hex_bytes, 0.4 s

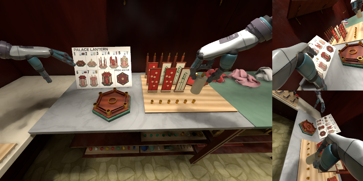R 274 193 328, 9 99 13, -89 2 46, 19, tips 21 31 153, 23 85 154, 9 56 79. L -408 226 449, 24 94 26, -65 35 -68, 119, tips 22 14 152, 30 -130 154, 6 -130 154. Base. Head -1 39. Camera 432, 0 63 78, 100 0 0

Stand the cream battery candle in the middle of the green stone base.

9EE7179677F4811821F80800800800800800800800800800800800800800800800000800800800800800800800800800800800800800800
